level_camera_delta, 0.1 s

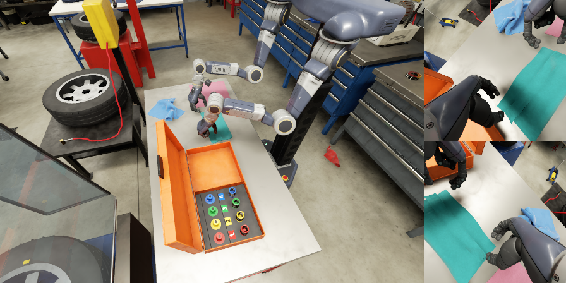R -69 752 878, 40 91 11, -76 39 -52, 36, tips 15 22 124, 24 72 125, 6 72 125, -10 40 66, -22 39 60. L -15 751 677, 39 91 11, 92 -39 -8, 35, tips 15 -22 124, 24 -72 125, 6 -72 125, -10 -40 66, -21 -39 59. Base. Camera 817, -1 77 63, 100 1 0

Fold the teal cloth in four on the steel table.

R489485497499500505504t500499500i500501500m500502500l500500499 L489485497499500505505t500503500i500498500m500498500r500500500l500500500 B500500500
